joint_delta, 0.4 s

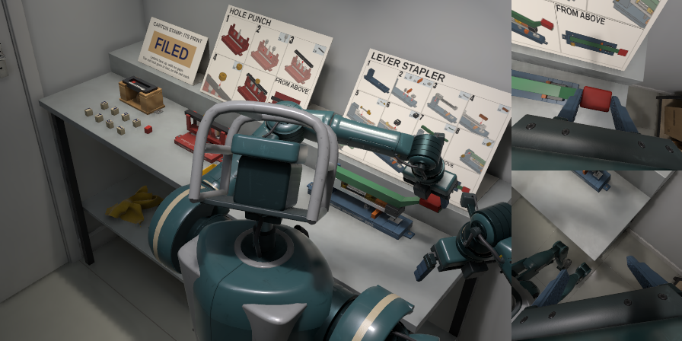R joints 100 76 -60 134 -65 91 10, 318 -221 186, 26 33 -91, 80 -59 1, 105. L joints 115 -2 -103 71 -91 76 73, 562 -75 145, 50 0 -86, 0 -100 0, 51. Torso joints 257. Base. Camera -511 -455 966, 61 54 -58, 66 -75 1

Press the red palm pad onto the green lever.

R499499499498499500498500 L478491502469520508473490
